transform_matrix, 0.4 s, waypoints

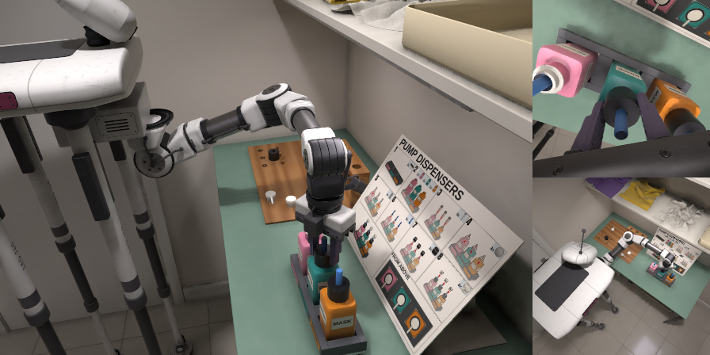R 590 -421 146, 0 0 -100, 59 -81 0, 40. Base. Camera 406 -1011 703, 11 85 -52, 98 -17 -6
matrix: 0.810 0.586 0.002 0.590 0.586 -0.810 -0.001 -0.421 0.001 0.002 -1.000 0.146; gripper: 0.040
base: 0.000 0.000 0.000

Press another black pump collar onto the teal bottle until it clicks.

matrix: 0.805 0.594 0.008 0.591 0.594 -0.805 0.004 -0.421 0.009 0.001 -1.000 0.142; gripper: 0.053
